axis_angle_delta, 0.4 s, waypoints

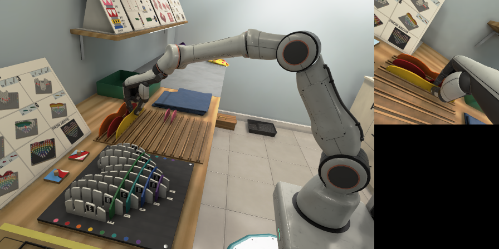R 800 -174 880, 8 0 -100, 100 -2 8, 0, tips 21 56 176, 23 76 177, 9 62 99, -14 57 89, -30 57 80. Base. Camera 407 641 1302, 17 -87 -46, -96 -25 12

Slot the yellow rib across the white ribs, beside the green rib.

position: 0.0 0.0 2.0; gripper: 0.0; thumb: 0.1 1.4 -0.5; index: 0.2 -1.3 -0.5; middle: 0.0 0.0 -0.6; ring: 0.0 0.1 -0.6; little: 0.0 0.1 -0.4
base: 0.0 0.0 0.0
